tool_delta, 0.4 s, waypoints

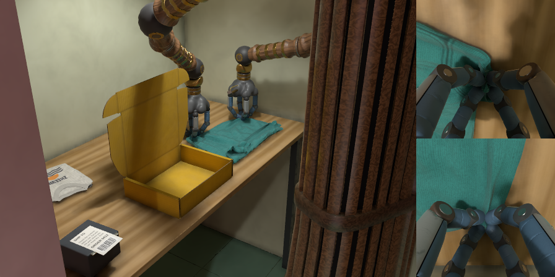R 145 814 1916, -1 100 0, -18 0 98, 7, tips 0 -14 174, 12 0 173, 0 13 173, -13 0 174. L -70 813 1733, -3 100 -2, -98 -3 -18, 7, tips 0 14 174, 13 0 173, 0 -12 173, -14 0 173. Base. Camera 829, 0 43 90, 100 1 0

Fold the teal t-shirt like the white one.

R498497494496504500493t500515490i477500483m500476483r524500483 L506493482496497500493t500485490i477500484m500523484r524500483 B500500500
